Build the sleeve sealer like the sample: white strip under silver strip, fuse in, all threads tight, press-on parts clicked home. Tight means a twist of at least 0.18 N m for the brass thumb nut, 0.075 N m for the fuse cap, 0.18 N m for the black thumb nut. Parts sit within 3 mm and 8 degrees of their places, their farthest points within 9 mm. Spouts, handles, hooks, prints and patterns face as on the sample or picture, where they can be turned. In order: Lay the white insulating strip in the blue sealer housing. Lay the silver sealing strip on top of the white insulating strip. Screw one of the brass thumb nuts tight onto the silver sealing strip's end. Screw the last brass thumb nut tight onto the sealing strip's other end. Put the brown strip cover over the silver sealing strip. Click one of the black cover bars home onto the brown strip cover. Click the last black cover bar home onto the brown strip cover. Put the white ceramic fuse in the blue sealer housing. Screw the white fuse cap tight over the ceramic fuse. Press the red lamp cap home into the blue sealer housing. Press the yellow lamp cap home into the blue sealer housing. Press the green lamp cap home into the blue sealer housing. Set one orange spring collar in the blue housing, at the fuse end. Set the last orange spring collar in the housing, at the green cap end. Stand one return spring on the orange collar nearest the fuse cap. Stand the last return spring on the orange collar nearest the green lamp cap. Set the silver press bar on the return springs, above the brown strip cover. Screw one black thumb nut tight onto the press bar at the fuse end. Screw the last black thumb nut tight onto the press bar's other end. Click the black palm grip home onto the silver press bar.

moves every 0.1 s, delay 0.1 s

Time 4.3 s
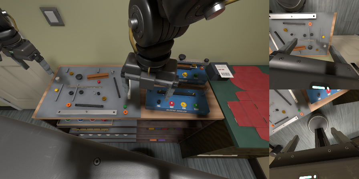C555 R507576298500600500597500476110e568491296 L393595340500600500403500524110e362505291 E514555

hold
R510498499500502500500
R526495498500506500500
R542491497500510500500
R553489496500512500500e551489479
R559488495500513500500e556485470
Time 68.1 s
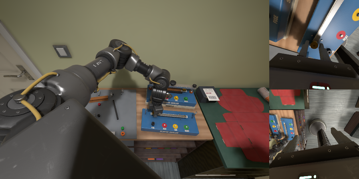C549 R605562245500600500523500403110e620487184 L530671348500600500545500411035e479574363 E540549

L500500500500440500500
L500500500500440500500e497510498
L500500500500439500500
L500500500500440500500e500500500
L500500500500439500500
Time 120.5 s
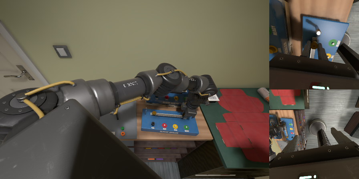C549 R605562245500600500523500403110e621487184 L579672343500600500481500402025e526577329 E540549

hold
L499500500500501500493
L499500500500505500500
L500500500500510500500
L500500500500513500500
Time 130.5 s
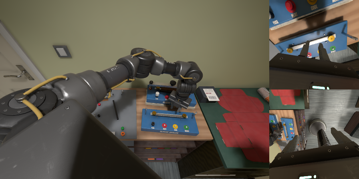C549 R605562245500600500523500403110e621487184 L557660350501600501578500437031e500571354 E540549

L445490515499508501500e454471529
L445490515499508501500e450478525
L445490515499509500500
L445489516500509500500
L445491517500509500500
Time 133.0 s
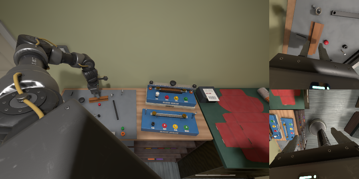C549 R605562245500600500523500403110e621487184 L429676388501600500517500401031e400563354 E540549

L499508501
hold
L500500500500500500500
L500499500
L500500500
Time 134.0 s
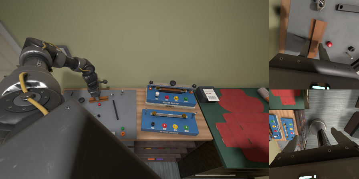C549 R605562245500600500523500403110e621487184 L428683387501600500517500401031e402567355 E540549

L500507500
hold
hold
hold
L500499500500500501485
hold
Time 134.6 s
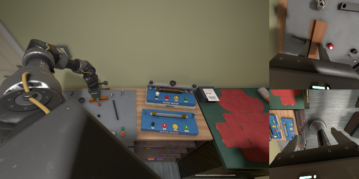C549 R605562245500600500523500403110e621487184 L428685388500600500517500401031e403568356 E540549

hold
hold
hold
L500500500500500500493
L500500499500500500504
hold
hold
L500500500
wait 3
L502484499e495488499
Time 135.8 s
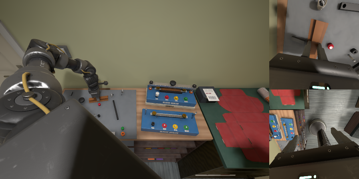C549 R605562245500600500523500403110e621487184 L428685387500600500517500401022e404568356 E540549

L507469498
L523463493500501500500
L538468487500502500500
L549474483500503500500
L554480483499503500500
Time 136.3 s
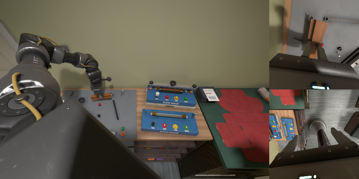C548 R605562245500600500523500403110e621487184 L442670383500600501514501401022e403561356 E540549

L556483482499504500500
L555484482499504500500
L554483482500503500500e536496517
L554483481500503500500
L554483482500503500500
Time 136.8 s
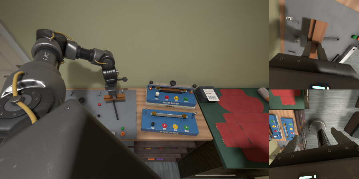C549 R605562245500600500523500403110e621487184 L469661374500600500509500400022e418559364 E540549

L555483482500504500500
L554483482500504500500
L554483482500503500500
L554485481499503500500e553492508
L555487481499504500500
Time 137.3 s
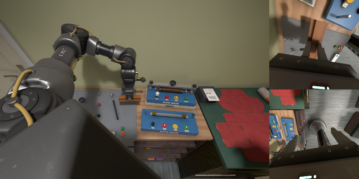C549 R605562245500600500523500403110e621487184 L496652365500600500503500400022e442557370 E540549

L555492482500504500500
L556496481500503500500
L557499481500503499500
L556500482500503499500
L555501482500504500500
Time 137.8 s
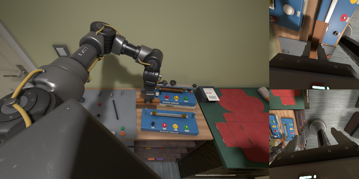C549 R605561245500600500523500403110e620487184 L524650356500600500497500400022e470556368 E540549

L555504481500504500500
L553513482
L549523483500503499500
L540530487
L531532490501502499500
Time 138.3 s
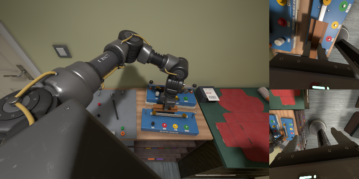C549 R605562245500600500523500403110e620487184 L549658347500600499491499400022e496563358 E540549

L518530495
L507525498
L501515500
hold
L499501501
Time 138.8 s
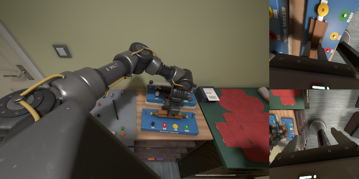C549 R605561245500600500523500403110e620487184 L555668345500600500490500400022e502570354 E540549

hold
hold
hold
L500501500
L500502500
L500503500
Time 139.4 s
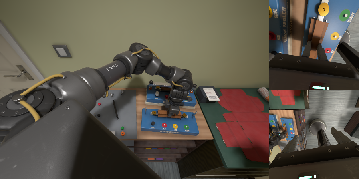C549 R605561245500600500523500403110e620487184 L555669345500600500490500400022e502571354 E540549

L500503500
L500504499
L500505499
L500505500
L500505500
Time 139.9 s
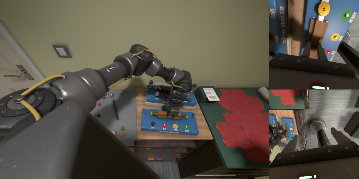C549 R605561245500600500523500403110e620487184 L555671345500600500490500400022e502572353 E540549

L500504500
L500504500
L500504500
L500505500
L500505500
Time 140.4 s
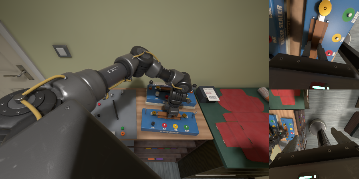C549 R605561245500600500523500403110e620487184 L555674345500600500490500400022e502574352 E540549

L500504500
hold
L500500500500500500500
hold
hold
hold
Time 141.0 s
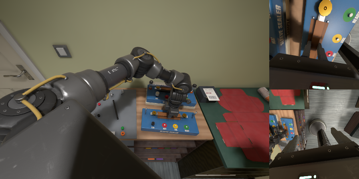C549 R605561245500600500523500403110e620487184 L555674345500600500490500400022e503574352 E540549

hold
hold
L499500500500500500510
L499500500500500500509
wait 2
L500499500
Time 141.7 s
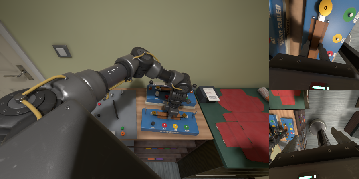C549 R605561245500600500523500403110e620487184 L555674345500600500490500400031e502574352 E540549

L498488500500499500500
L495475501500496500500
L486470503500491500500
L476474505500485500497
L469479506500482500500
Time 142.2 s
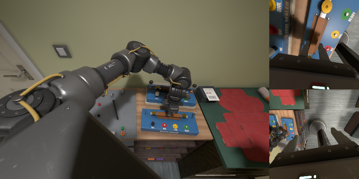C549 R605562245500600500523500403110e620487184 L549664347500600500502500400028e496568358 E540549

L468481506500481500500
L468483506500480500500e471486515
L469483506499480500500e471481514
L469483506499481500500e472484512
L468485506499481501500e470484511
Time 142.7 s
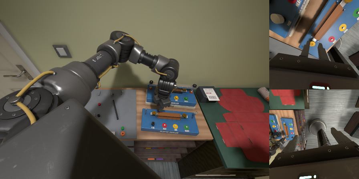C549 R605562245500600500523500403110e620487184 L533655350501600500536500407028e480561365 E540549

L468489506500481501500e472485509
L468493506500480500500e471487508
L469496506500480500500e469493507
L468499506500480500500
L468500506499481501500
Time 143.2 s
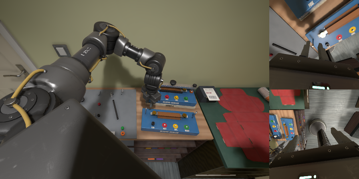C549 R605560245500600500523500403110e620487183 L518651353501600501565500424028e465556369 E540549

L469500506499481500500
L469502506500481500500
L469505506500481500500
L469508506500481501500
L468511506500480501500
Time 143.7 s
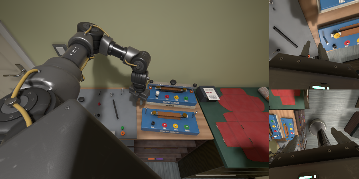C549 R605560245500600500523500403110e620487184 L502652356500600500587500450028e449557370 E540549

L469513506500480500500
L468515506500481500500
L468515507500481500500
L468515506500481500500
L469514506500480500500
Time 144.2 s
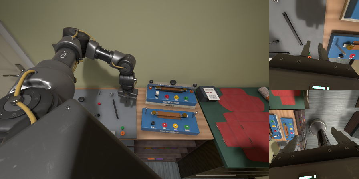C549 R605560245500600500523500403110e620487183 L486659359500600500598500482028e433562368 E540549

L469514506500481500500
L469514506500481500500
L469515506500481500500
L470516506500481500500
L470518506500481500500
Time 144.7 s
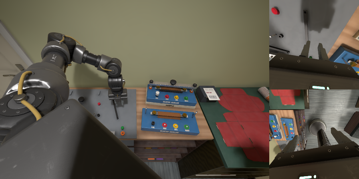C549 R605560245500600500523500403110e620487184 L470667362500600500599500516028e419565363 E540549

L477519504500486500500
L487520503500492500500
L496515501501497500500
hold
hold
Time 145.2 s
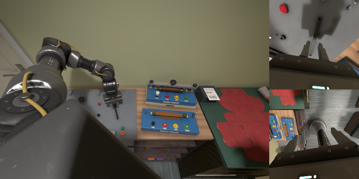C549 R605560245500600500523500403110e620487183 L464675363500600500595500530028e415568361 E540549

hold
hold
L499505500
L499510500
L499513500
L500512500
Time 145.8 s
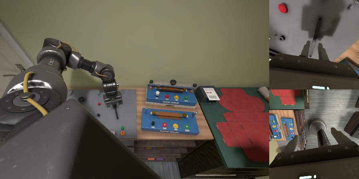C549 R605560245500600500523500403110e620487184 L464678363500600500595500530028e416570361 E540549

L500511500
L500509500
L500506500
L500504500
hold
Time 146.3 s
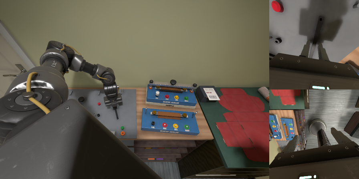C549 R605560245500600500523500403110e620487184 L464682364500600500595500530028e417572361 E540549

hold
hold
L500499500500501500480
hold
hold
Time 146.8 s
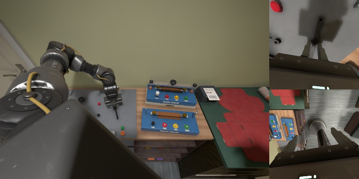C549 R605560245500600500523500403110e620487184 L464682364500600500596500529012e417572361 E540549

hold
hold
L500500500500500500496
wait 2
L503485499500499500500
L508469499500497500500
L522460497500492500500
L535460494500487500500
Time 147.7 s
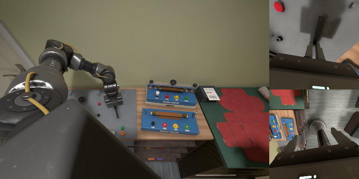C549 R605560245500600500523500403110e620487183 L466674363500600501595499532011e417568362 E540549

L544462493500484501500e535488514
L547464493499483501500e540487514
L548464494499483500500e542484513
L547466493500483500500e545481511
L548472492500482500500e549477510
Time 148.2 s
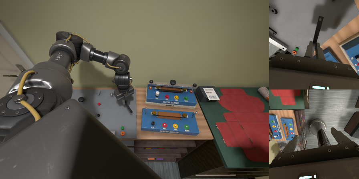C549 R605561245500600500523500403110e620486184 L488656360500600500582500557011e435561368 E540549

L552479491500481500500e556477507
L554489492500480500500e558485503
L556495492500480500500e557495499
Re500500500 L554501492499480500500e554503495
L554503492500479500500e551506492
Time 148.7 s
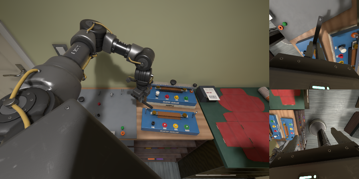C549 R605559245500600500523500403110e619486183 L514647356499600500559500581011e464554369 E540549

L554508492500480499500e551510489
L554516491500480499500e553517485
L554520492500480499500e551518482
L552522492501481500500
L547525493501483500500
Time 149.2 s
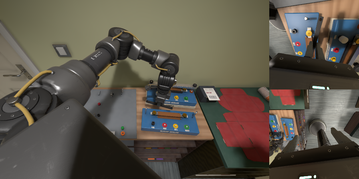C549 R605560245500600500523500403110e620487184 L542655352499600500527501596011e490562361 E540549

L539524494500486499500
L523524497500491499500
L509523500
L501515501
L499506501
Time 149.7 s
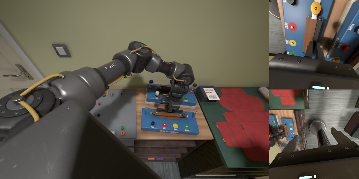C549 R605560245500600500523500403110e619486184 L555667350499600500510500599011e501571354 E540549

hold
hold
hold
L499501500
L499503500
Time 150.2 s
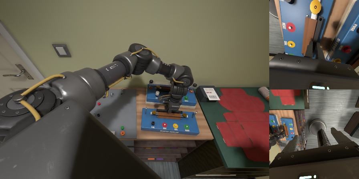C549 R605560245500600500523500403110e619486184 L555667350500600500510500599011e501571354 E540549

L499505500
L500506500
L500506500
L500505500
L500504500
